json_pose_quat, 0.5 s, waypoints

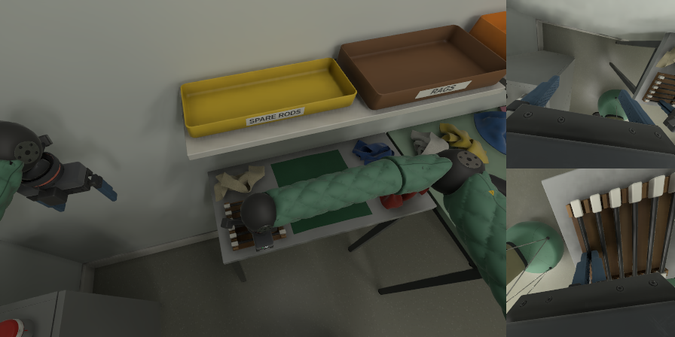R 612 167 27, 0 0 -100, 100 3 0, 6. L 728 562 239, 0 0 -100, 0 -100 0, 110. Base. Camera 417 211 748, 52 -9 -85, -21 -98 -3
{"right": {"position": [0.612, 0.167, 0.027], "rotation": [0.002, 0.698, 0.716, 0.000], "gripper": 0.006}, "left": {"position": [0.728, 0.562, 0.239], "rotation": [0.001, 1.000, 0.000, -0.001], "gripper": 0.110}, "base": [0.000, 0.000, 0.000]}

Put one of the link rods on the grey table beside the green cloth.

{"right": {"position": [0.612, 0.164, 0.046], "gripper": 0.000}, "left": {"rotation": [0.000, 1.000, 0.000, 0.000]}}
